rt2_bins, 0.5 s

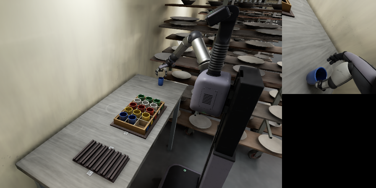R 470 -441 105, 0 0 -100, 97 25 0, 63, tips 13 1 104, 20 77 105, 5 77 105, -8 34 55. Base. Camera 37 860 696, 37 -78 -50, -89 -45 4

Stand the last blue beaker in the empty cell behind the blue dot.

0 129 123 123 128 129 129 55 128 128 128 128 128 128 128 128 128 128 128 128 128 128 128
